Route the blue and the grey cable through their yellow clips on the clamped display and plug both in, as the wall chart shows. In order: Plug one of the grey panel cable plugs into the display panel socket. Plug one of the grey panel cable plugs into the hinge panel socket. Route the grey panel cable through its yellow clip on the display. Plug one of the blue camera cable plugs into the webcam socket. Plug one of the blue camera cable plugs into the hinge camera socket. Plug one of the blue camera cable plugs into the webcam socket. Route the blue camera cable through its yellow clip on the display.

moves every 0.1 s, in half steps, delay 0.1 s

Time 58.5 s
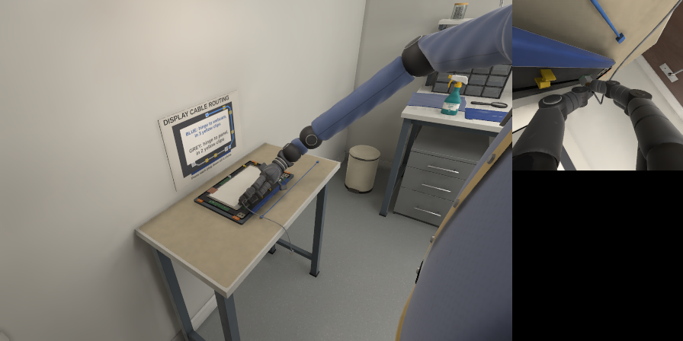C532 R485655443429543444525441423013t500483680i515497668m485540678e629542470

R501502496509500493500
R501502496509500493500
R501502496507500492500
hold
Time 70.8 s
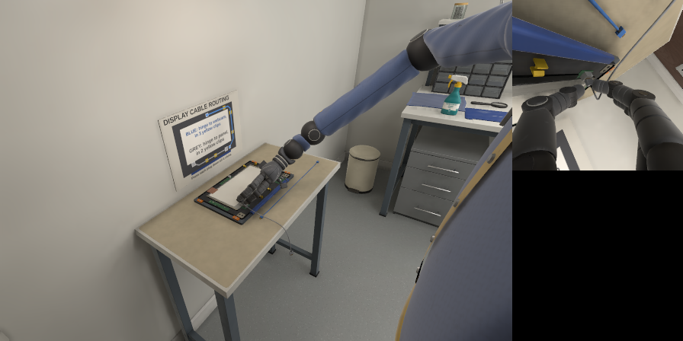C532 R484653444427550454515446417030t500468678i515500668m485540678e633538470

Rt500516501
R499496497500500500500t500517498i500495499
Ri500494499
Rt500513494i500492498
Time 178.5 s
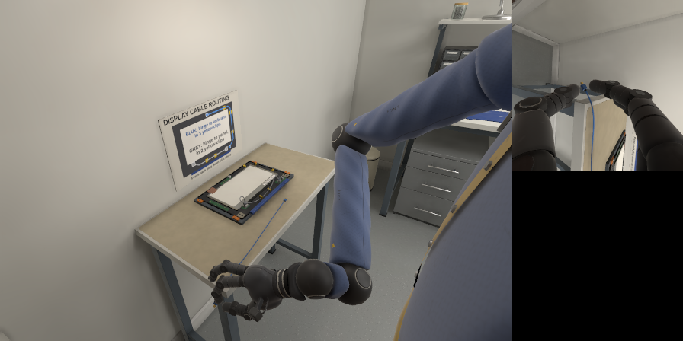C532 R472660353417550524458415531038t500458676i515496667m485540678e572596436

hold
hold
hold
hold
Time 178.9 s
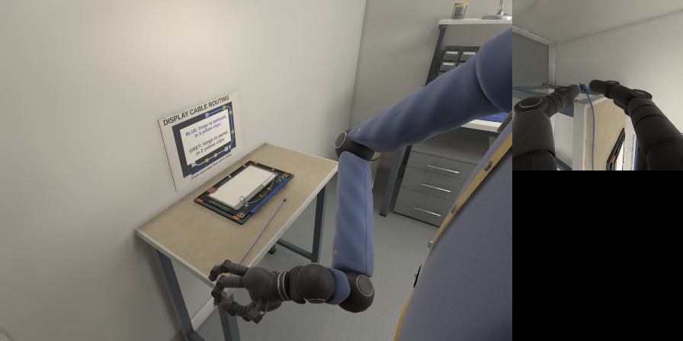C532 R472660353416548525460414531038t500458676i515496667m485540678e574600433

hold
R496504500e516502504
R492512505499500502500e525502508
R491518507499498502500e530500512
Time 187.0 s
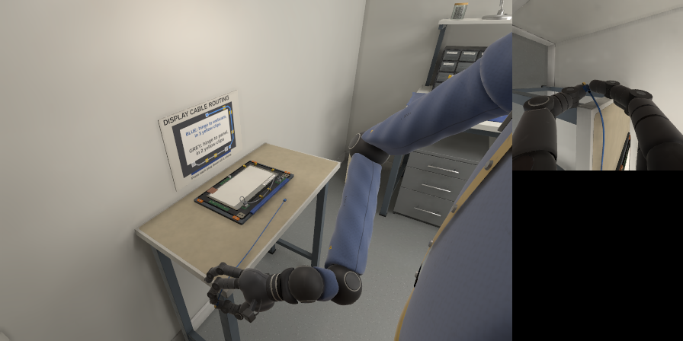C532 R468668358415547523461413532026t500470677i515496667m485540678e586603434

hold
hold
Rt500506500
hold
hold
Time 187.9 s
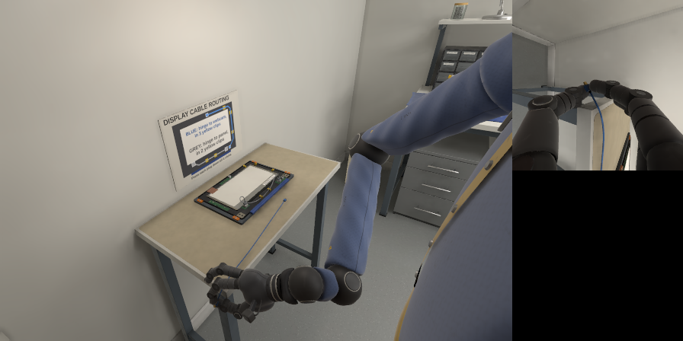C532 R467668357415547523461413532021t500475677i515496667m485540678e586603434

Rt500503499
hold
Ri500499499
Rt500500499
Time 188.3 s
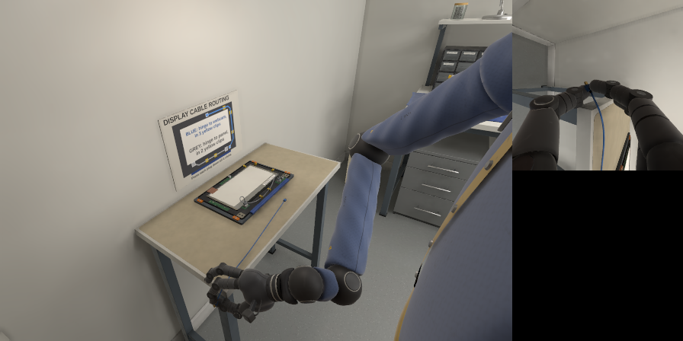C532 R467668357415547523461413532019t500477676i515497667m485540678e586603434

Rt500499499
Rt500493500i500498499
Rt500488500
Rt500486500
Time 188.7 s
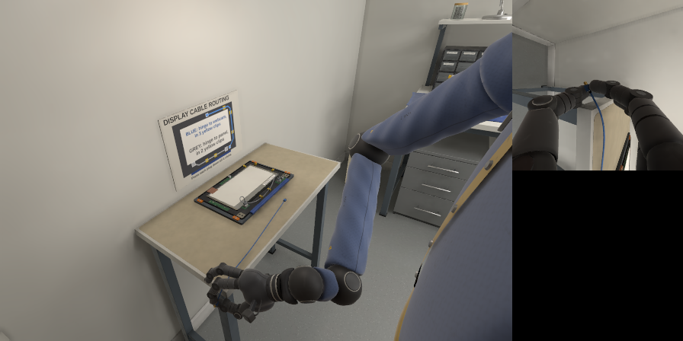C532 R467668357415547523461413532021t500475676i515496667m485540678e586603434

Rt500496500
Rt500503500i500501501
hold
Rt500504500
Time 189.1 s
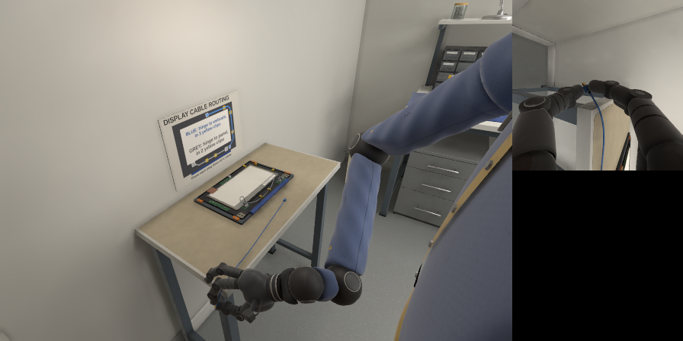C532 R467668357415547523461413532029t500466676i515495666m485540678e586603434

hold
hold
hold
R501498496
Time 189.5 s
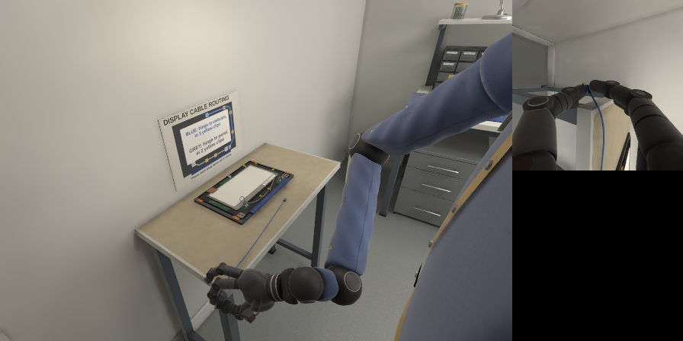C532 R467668357415547523461413532026t500470676i515496667m485540678e586603434

R504498495
hold
hold
hold
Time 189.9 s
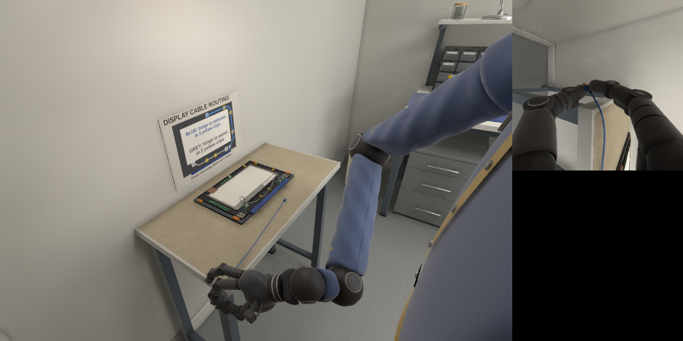C532 R468668357415547523461414532026t500470676i515496667m485540678e586604434

Rt500506500
hold
hold
hold
Rt500503501
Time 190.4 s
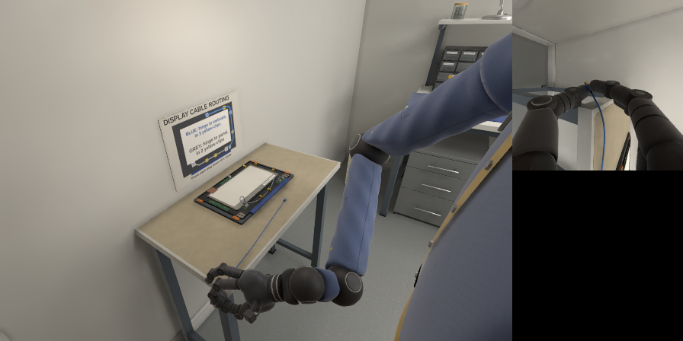C532 R468668357415547523461413532021t500475676i515496667m485540678e586604434

Rt500503501
Rt500504501i500500499
hold
Rt500502499i500499498
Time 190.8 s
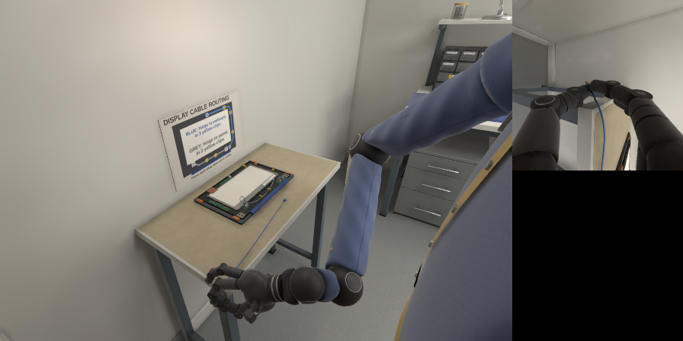C532 R468668357415547523461413532019t500477678i515497667m485540678e586604434

Rt500500498i500498498
Rt500498497
hold
hold
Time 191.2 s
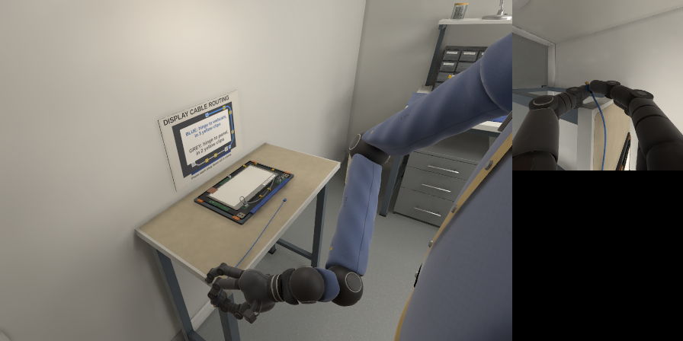C532 R468668357415547523461413532019t500477676i515496666m485540678e586604434

Rt500502501i500500502
Rt500510503i500501503
Ri500501504
Rt500509502i500501503
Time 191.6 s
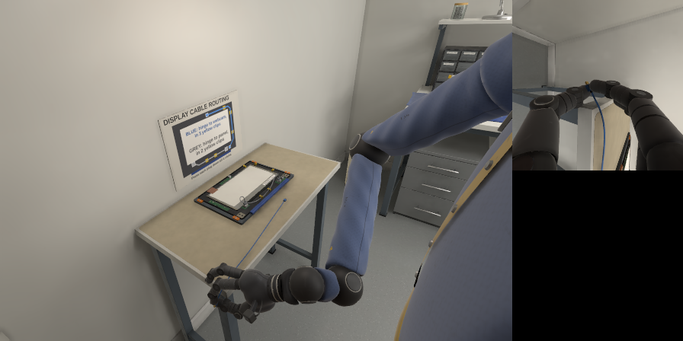C532 R468668357415547523461413532017t500479678i515497668m485540678e586604434

Ri500498500
Ri500495496
Ri500492493
hold
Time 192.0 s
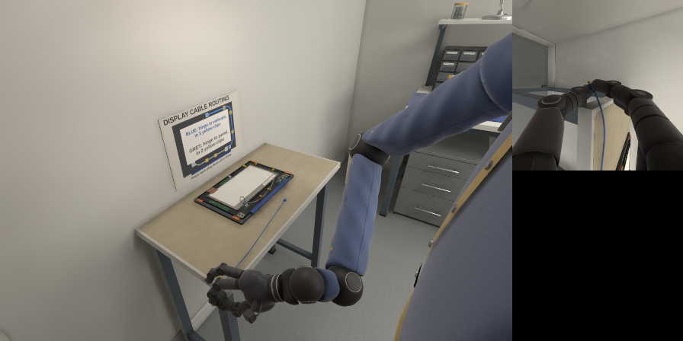C532 R468668357415547523461413532015t500482680i515499669m485540678e586604434

hold
hold
hold
Ri500499500m500516500
Rm500523500
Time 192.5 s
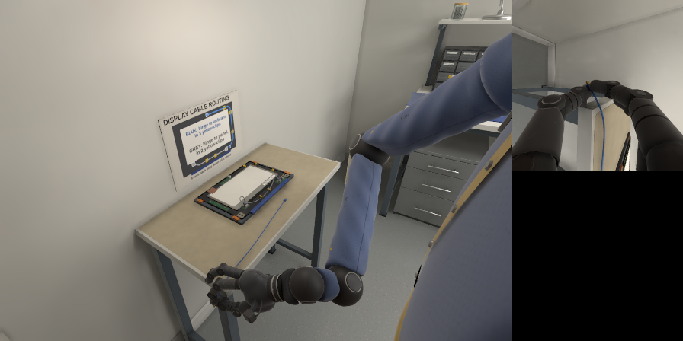C532 R468668357415547523461413532016t500482680i515497667m485542678e586604434

Ri500498500m500523500
Ri500496499m500517500
Ri500494498m500512500
Ri500493497m500510500
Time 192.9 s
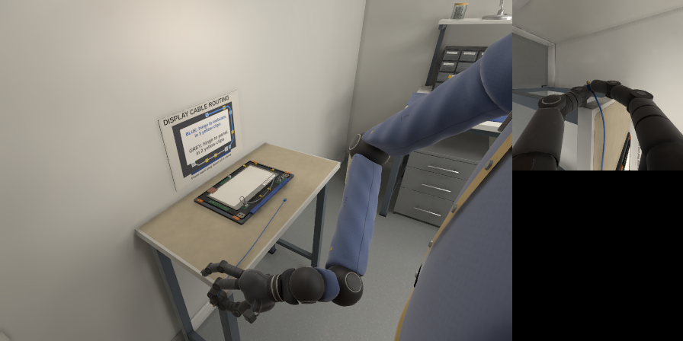C532 R468668357415547523461413532027t500482680i515497668m485566678e586604434

Ri500492496m500509500
Ri500492495m500508500
hold
hold
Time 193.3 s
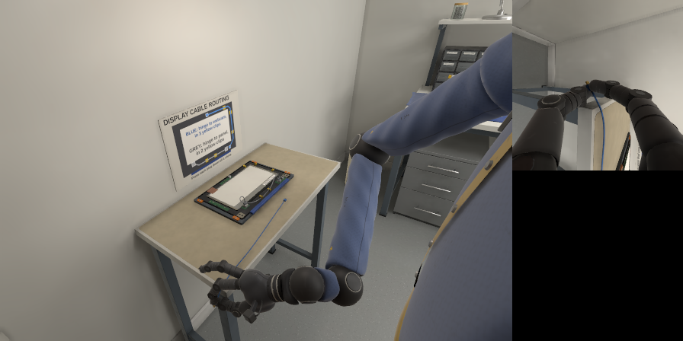C532 R468668357415547523461413532033t500481680i515496667m485578679e586604434

hold
R502492488
R505482481e516514491
R510470480500496500500e534514496
R513460484500492500500e535494516
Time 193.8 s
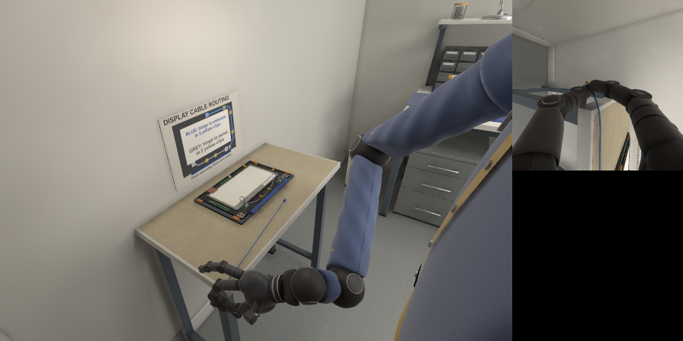C532 R468666355415547523461414532034t500481680i515496667m485578679e587605433

R518446492500486500500e526460542
R519432501498482499500e525428570
R524422509498476499500e530400589
R527418513499472497500e533378597
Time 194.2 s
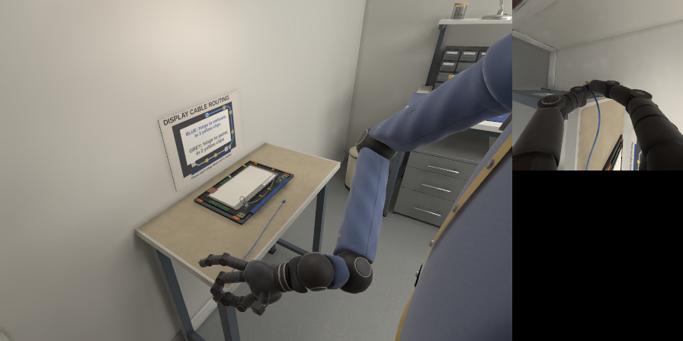C532 R472656354413548516458414528034t500481680i515496667m485578679e593600439

R532422517502472494500e535362597
R533428521505470491500e541354589
R536436524511470489500e560364577
R539444528513470488500e579380563
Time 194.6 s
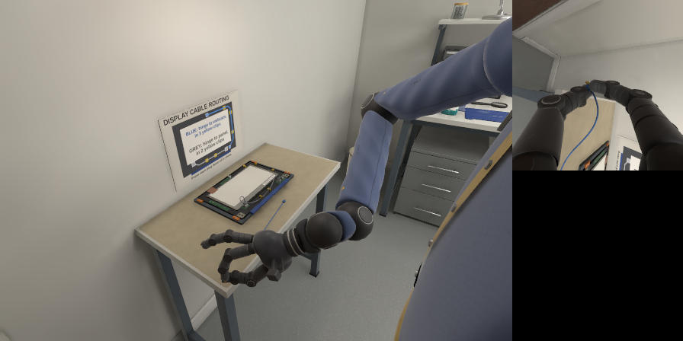C532 R478640357413550500451415518034t500481680i515496667m485578679e600576457

R540448530516468487500e586392550
R539448532517468485500e578396541
R538448534517470485500e571402534
R538450534517470485500e552400527
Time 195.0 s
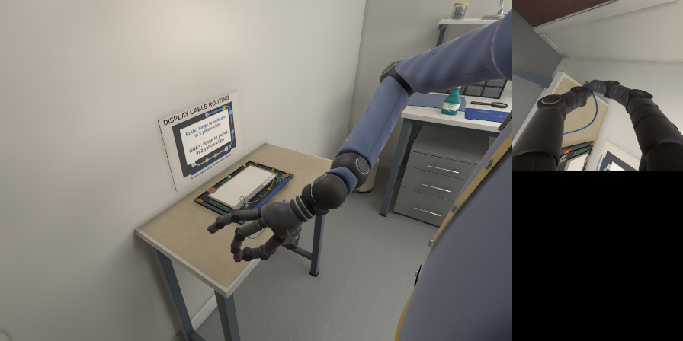C532 R486629363419557489443418497034t500481680i515496667m485578679e616556467

R539450532519470484500
R536450533519470484500
R536450533517470483500
R536450533517472483500
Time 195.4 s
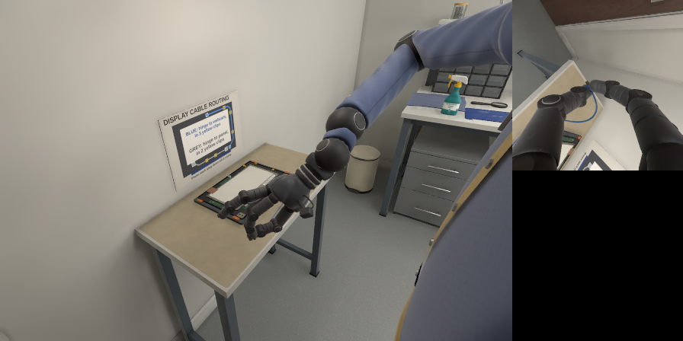C532 R494619370427566482438425475034t500481680i515496667m485578679e624536472

R538448534519472484500
R538448536520472486500e526404506
R540450541519472490500e548418499
R542450542519472495500e564434495
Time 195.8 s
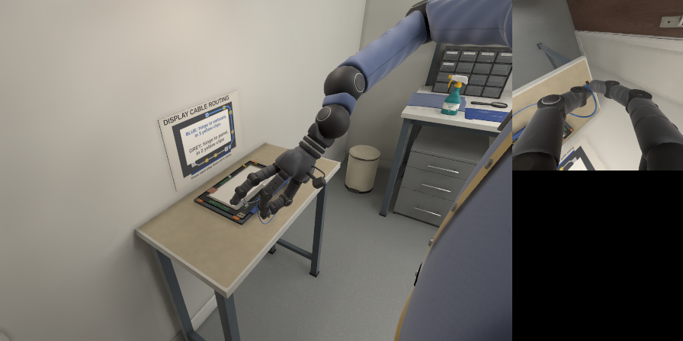C532 R502609378438575477439435454034t500481680i515496667m485578679e628516474

R546450548519472501500e592456489
R548452553519470505500e606468481
R549452556521470508500
R547454555521472508500
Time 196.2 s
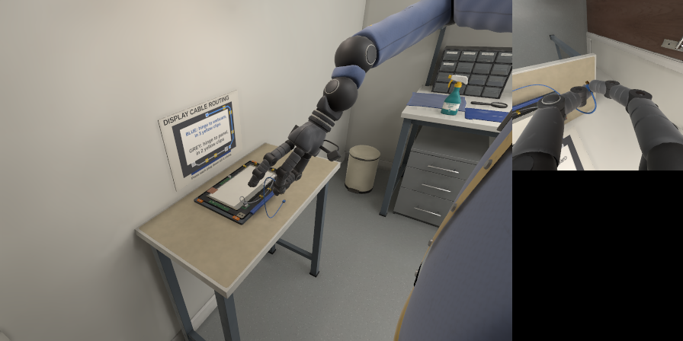C532 R512599388442578476451443434034t500481680i515496667m485578679e645506472

R547452557520472510500
R547452557518472509500
R549454556518472509500
R547454555520472510500
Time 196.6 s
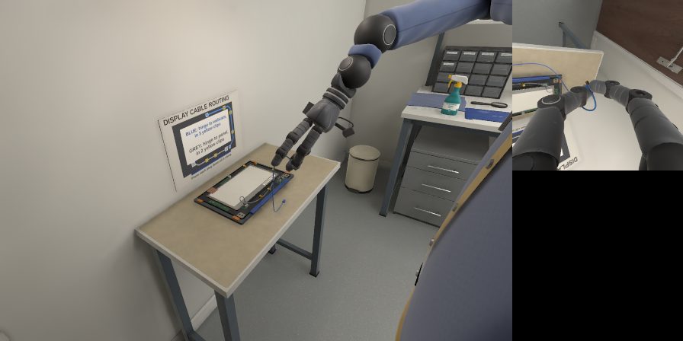C532 R522590400442577474470450418034t500481680i515496667m485578679e668504465

R547452557520472510500e595500453
R547452555518472509500
R547452555520472510500
R547456555520472510500
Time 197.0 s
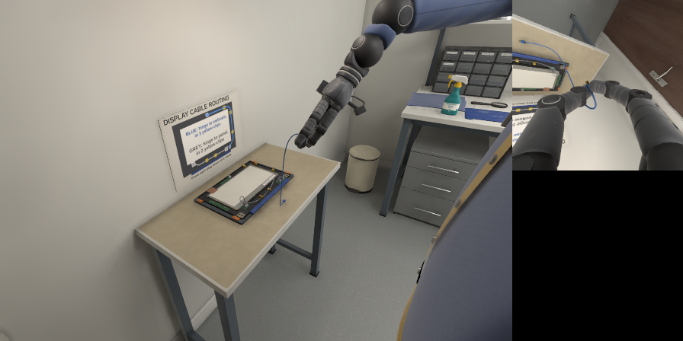C532 R533580412441576473491461408034t500481680i515496667m485578679e687504456

R544458551518474509500
R537462544514478508500
R525472529511484504500
R513484516506490502500
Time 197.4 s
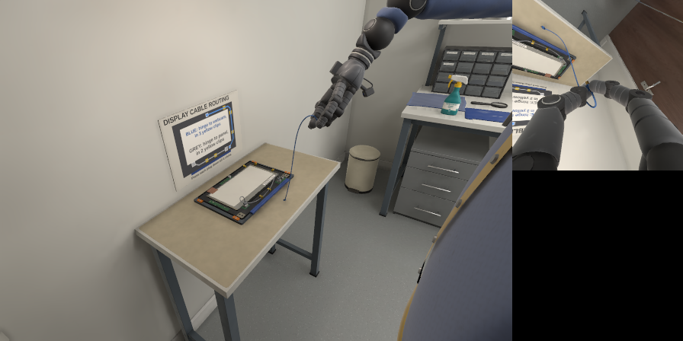C532 R543571424441576471512474404034t500481680i515496667m485578679e701506447

R504492506
hold
hold
hold
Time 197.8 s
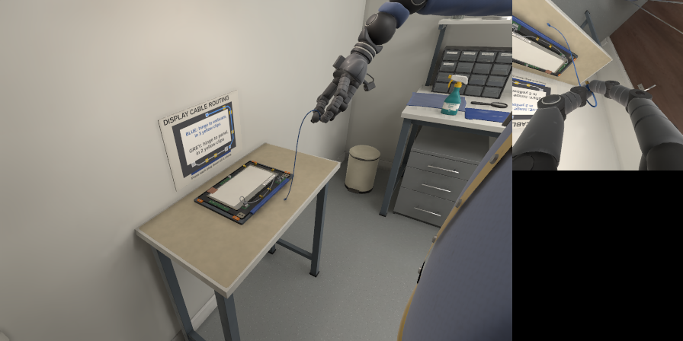C532 R544570425442576471516475404034t500481680i515496667m485578679e702506446

hold
hold
R500496496
hold
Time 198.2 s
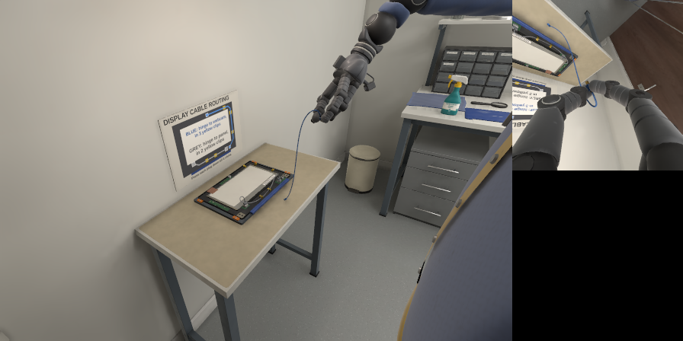C532 R544570425442576471515475404034t500481680i515496667m485578679e702506446

hold
hold
R500498496
hold
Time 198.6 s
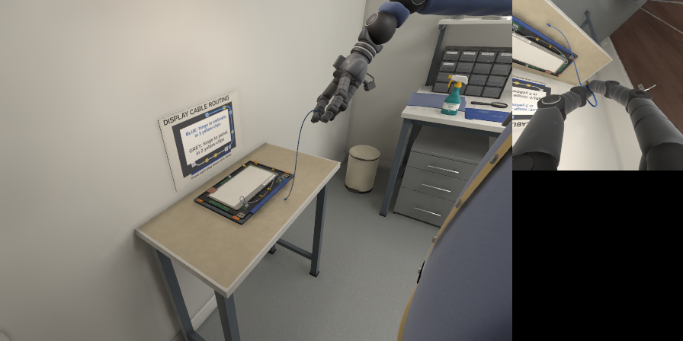C532 R544570425442576471515475404034t500481680i515496667m485578679e702506446

hold
R500496496
hold
hold
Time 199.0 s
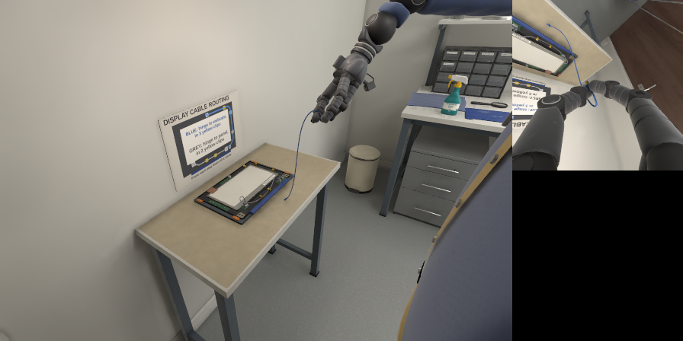C532 R544570425442576471515475404034t500481680i515496667m485578679e702506446

hold
hold
hold
hold
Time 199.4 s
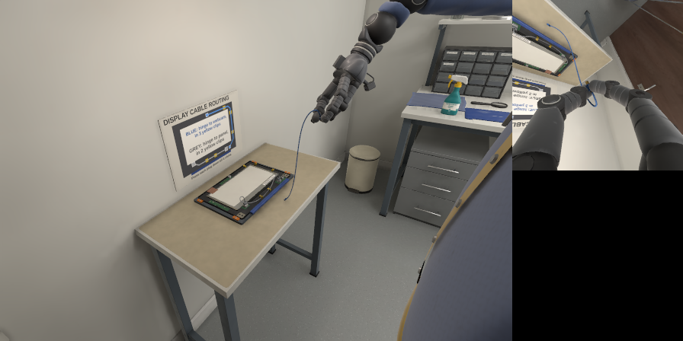C532 R544570425442576471515475404034t500481680i515496667m485578679e702506446

hold
hold
hold
hold
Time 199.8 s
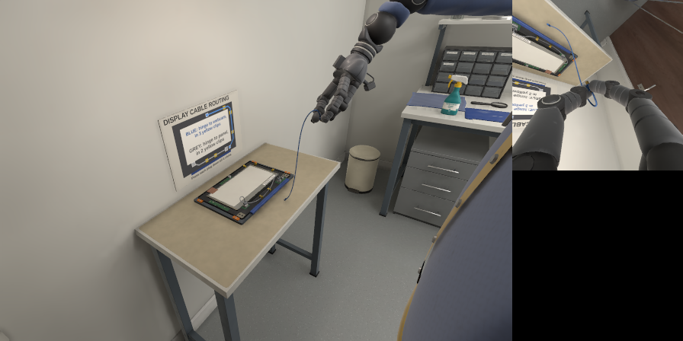C532 R544570425442576471515475404034t500481680i515496667m485578679e702506446

hold
hold
hold
hold
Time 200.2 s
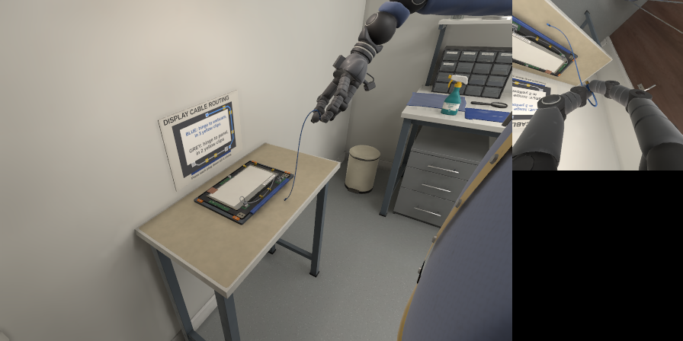C532 R544570425442576471515475404034t500481680i515496667m485578679e702506446

hold
hold
hold
hold
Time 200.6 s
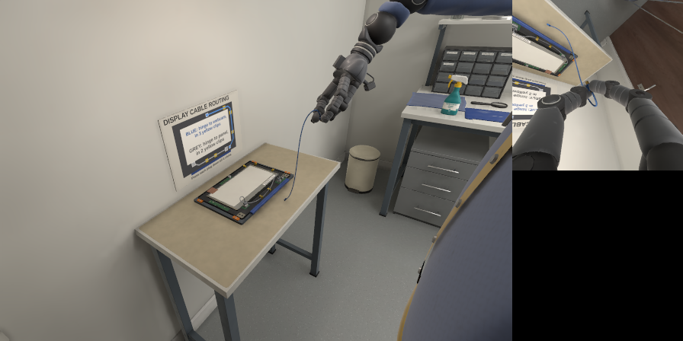C532 R544570425442576471515475404034t500481680i515496667m485578679e702506446

hold
hold
hold
hold
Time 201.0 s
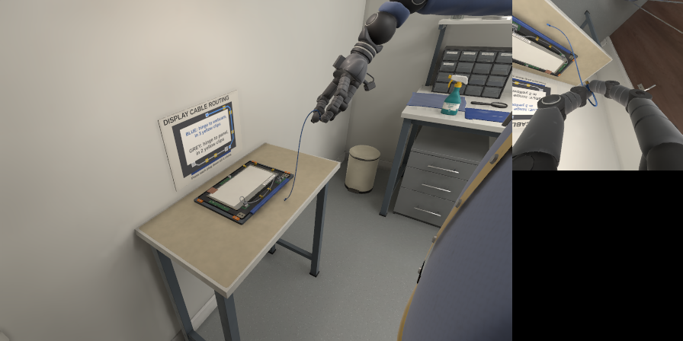C532 R544570425442576471515475404034t500481680i515496667m485578679e702506446

hold
hold
hold
hold
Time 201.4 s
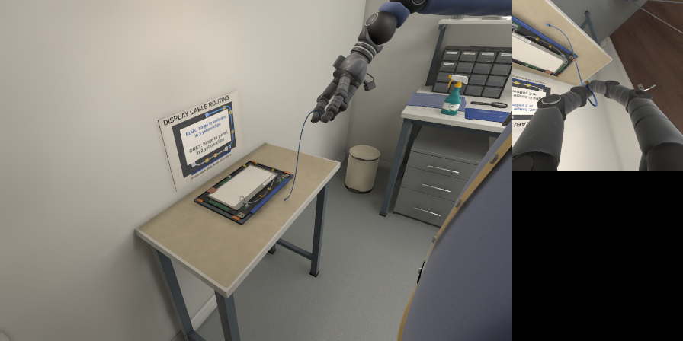C532 R544570425442576471515475404034t500481680i515496667m485578679e702506446

hold
hold
hold
hold
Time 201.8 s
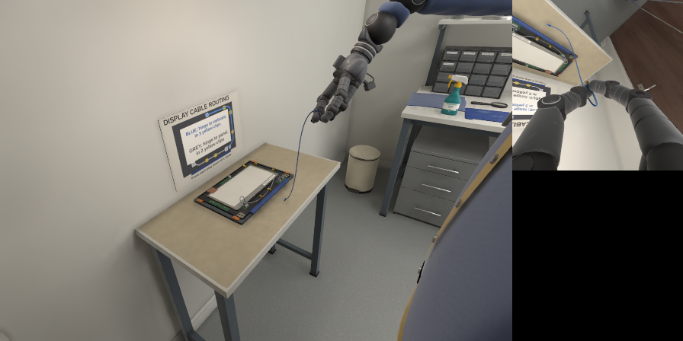C532 R544570425442576471515475404034t500481680i515496667m485578679e702506446

R511480500500502500500
R522464504499504502500
R530454505497504501500
R530456505496504500500
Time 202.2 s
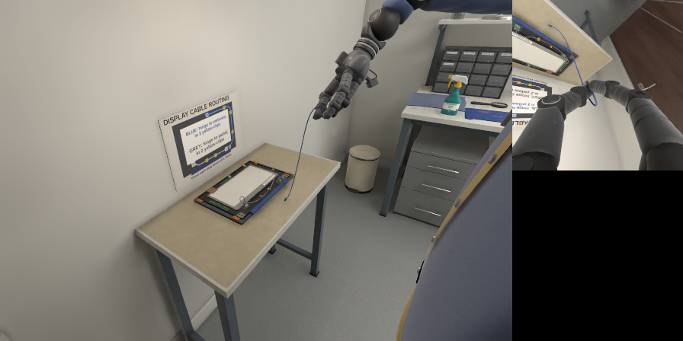C532 R546567426441575471514475404034t500481680i515496667m485578679e705506444

R528462506
R526470506497502501500
R528478505
R529484503498502499500
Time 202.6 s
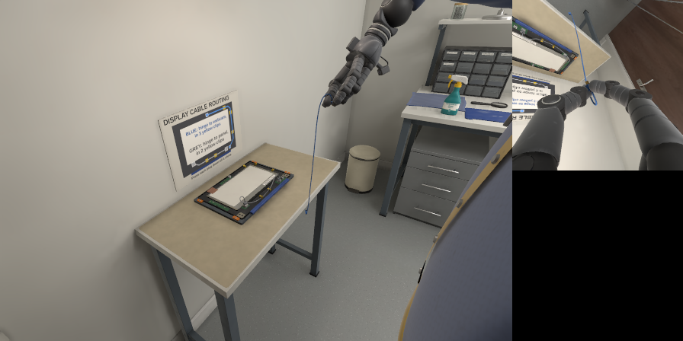C532 R552559427440574471512473405034t500481680i515496667m485578679e711508439

R528490500
R523496500
R515498499
R509498499
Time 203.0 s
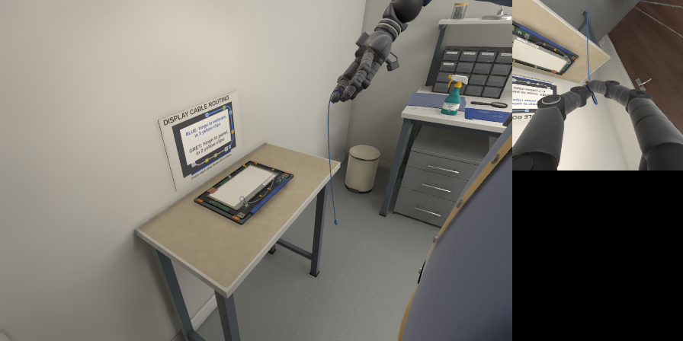C532 R558557428439574471511472405034t500481680i515496667m485578679e716510434

hold
hold
hold
hold
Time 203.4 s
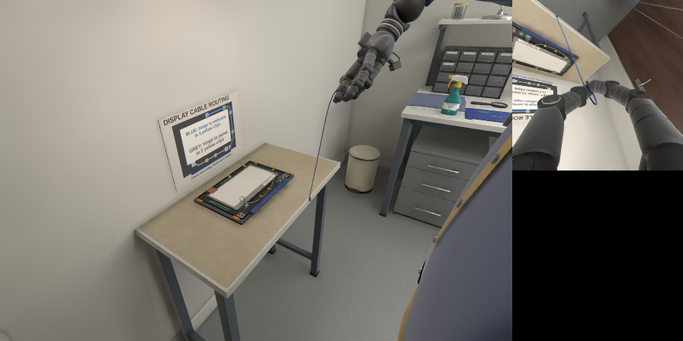C532 R559557429440574471511472405034t500481680i515496667m485578679e716510433

hold
hold
hold
hold
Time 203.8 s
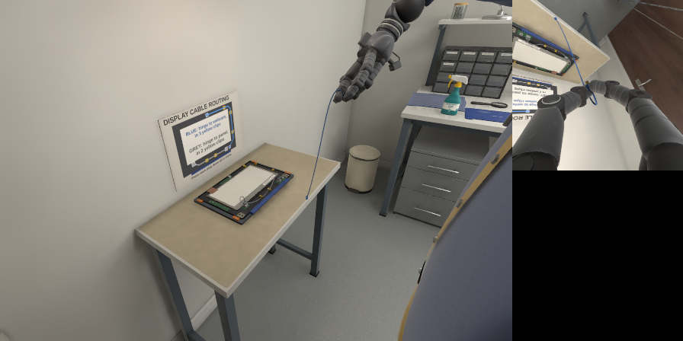C532 R560557429440574471511472405034t500481680i515496667m485578679e717510433

hold
hold
hold
hold
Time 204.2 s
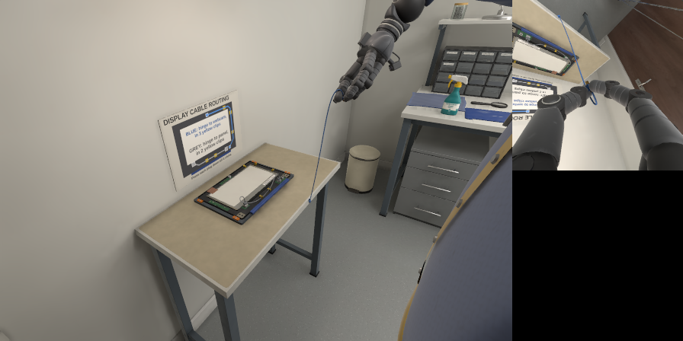C532 R559557429440574471511472405034t500481680i515496667m485578679e716510434

hold
hold
hold
hold
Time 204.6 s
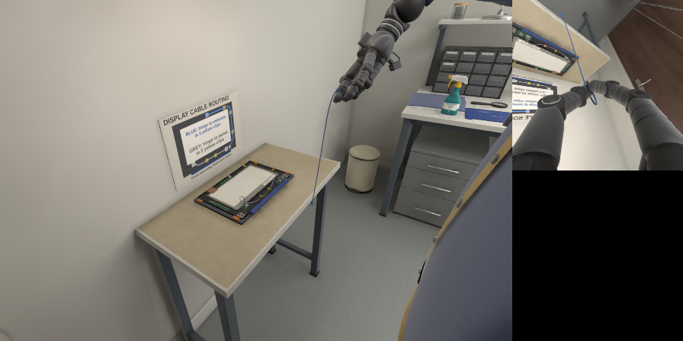C532 R559557429440574471511472405034t500481680i515496667m485578679e716510434

hold
hold
hold
hold
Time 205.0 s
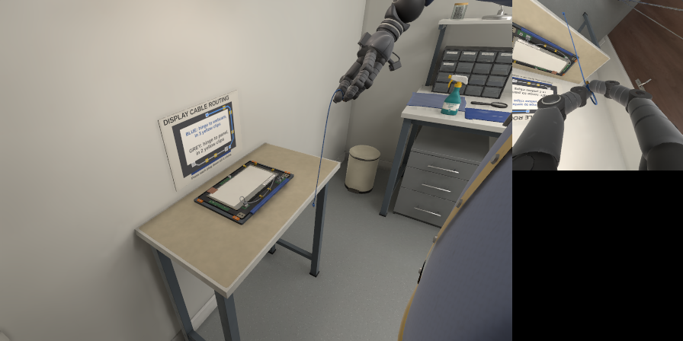C532 R559557429440574471511472405034t500481680i515496667m485578679e716510434

hold
hold
hold
hold
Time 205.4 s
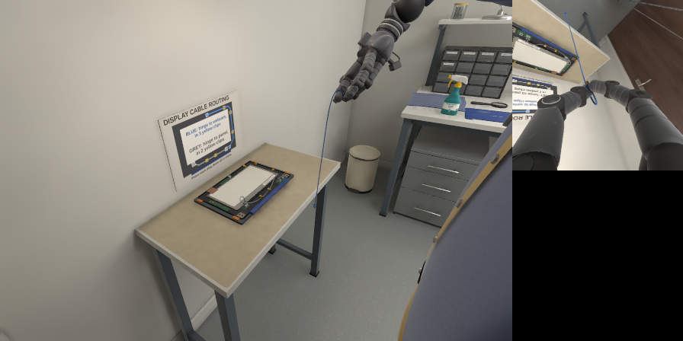C532 R559557429440574471511472405034t500481680i515496667m485578679e716510433

hold
hold
hold
hold
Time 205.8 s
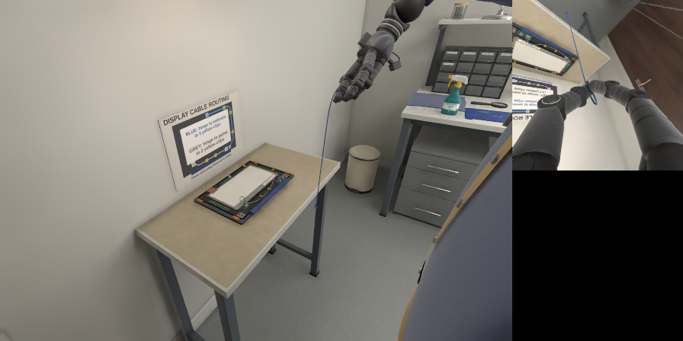C532 R559557429440574471511472405034t500481680i515496667m485578679e716510433

hold
hold
hold
hold
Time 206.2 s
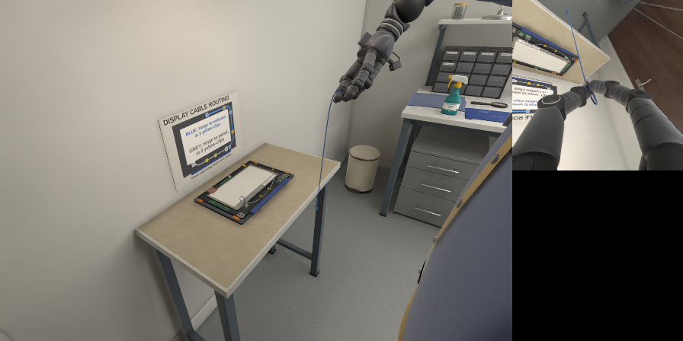C532 R559557429440574471511472405034t500481680i515496667m485578679e716510433

hold
hold
hold
hold
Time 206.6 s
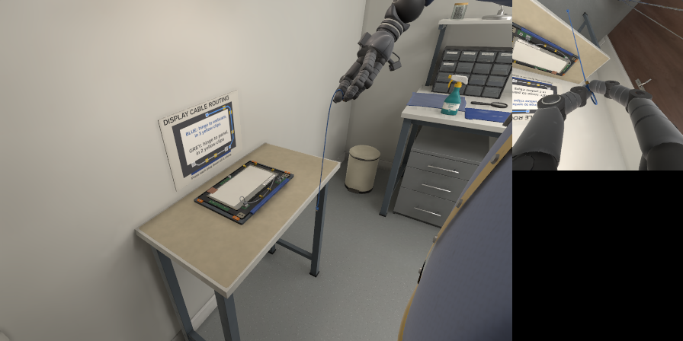C532 R559557429440574471511472405034t500481680i515496667m485578679e716510434

hold
hold
hold
hold
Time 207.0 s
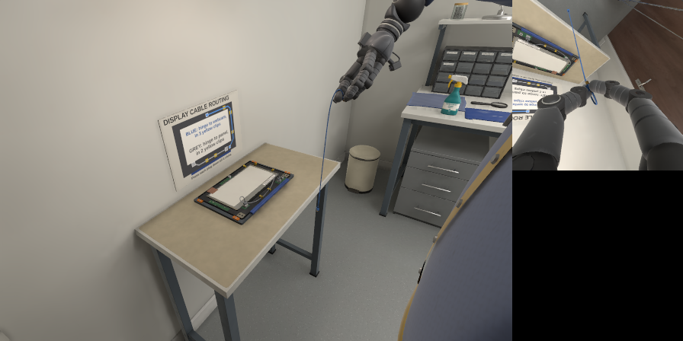C532 R559557429440574471511472405034t500481680i515496667m485578679e716510433

hold
hold
hold
hold
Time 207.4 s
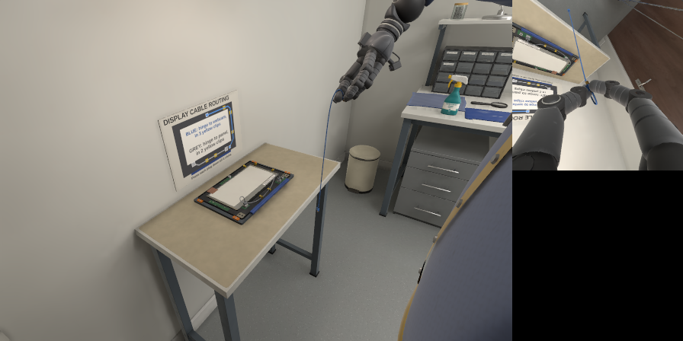C532 R559557429440574471511472405034t500481680i515496667m485578679e716510433

hold
hold
R494534498
R489570500499500502500
R486590503
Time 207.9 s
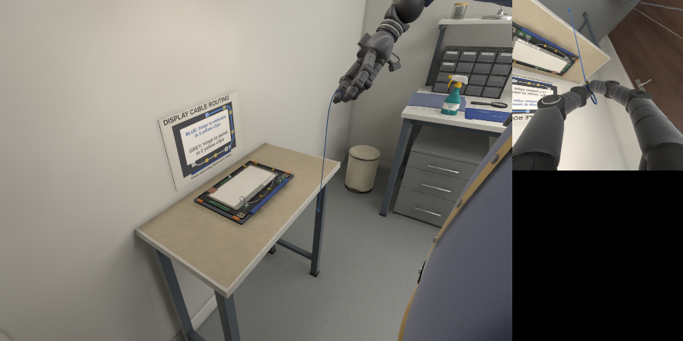C532 R559560429440574471511472405034t500481680i515496667m485578679e716510434

R488590504
R489590502499500502500
R487588501
R487588501499502502500
